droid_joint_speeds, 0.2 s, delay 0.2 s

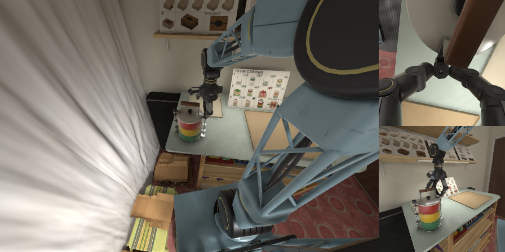R joints 4 0 4 119 0 61 4, 530 0 222, 0 0 -100, 100 -7 0, 20, tips 0 -24 176, 30 121 160, 0 20 177, -30 120 161. Torso joints 472. Base. Camera 18 189 697, 66 -12 -74, -18 -98 0

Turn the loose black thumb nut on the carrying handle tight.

[-0.01, 0.01, -0.02, -0.01, 0.00, 0.01, 1.51, 0.97, 0.000, 0.000, 0.000, 0.000, -0.025, 0.014, 0.000, 0.000, 0.000, 0.000, -0.011, 0.008, 0.000, 0.000, 0.000, 0.00]
